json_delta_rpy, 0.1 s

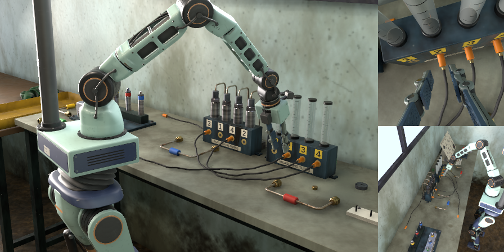R 629 -163 99, 38 8 -92, 21 -98 0, 32. Base. Camera -597 -1366 700, 54 78 -30, 82 -57 1

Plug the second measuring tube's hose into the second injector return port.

{"arm": {"position": {"x": -16.3, "y": 12.8, "z": 6.2}, "rotation": {"roll": 0.0, "pitch": -0.1, "yaw": 3.1}}}
